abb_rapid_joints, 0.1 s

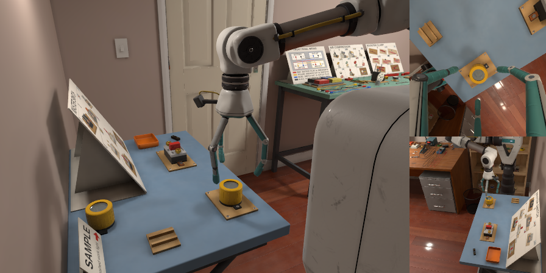R joints 117 28 -108 115 105 -75 138, 522 -29 99, 0 1 -100, 55 -83 -1, 108, tips 0 -61 200, 52 30 199, -52 30 200. Torso joints 307. Base. Camera -35 200 427, 89 -26 -37, -28 -96 -1
MoveAbsJ [116.6,28.2,-108.2,115.0,105.2,-75.3,138.2], vmax, fine, tool0;
g_MoveTo 108.2;
Set_thumb [0.0,-60.9,199.6];
Set_index [52.3,30.2,199.5];
Set_middle [-52.2,30.1,199.6];
Set_torso [307.1];
Set_base [0.0,0.0,0.0];

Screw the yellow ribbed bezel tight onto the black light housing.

MoveAbsJ [121.3,29.0,-104.5,115.7,111.4,-79.5,138.2], vmax, fine, tool0;
g_MoveTo 109.7;
Set_thumb [0.0,-61.6,199.5];
Set_index [53.1,30.7,199.4];
Set_middle [-53.1,30.4,199.6];
Set_base [0.0,0.1,0.0];
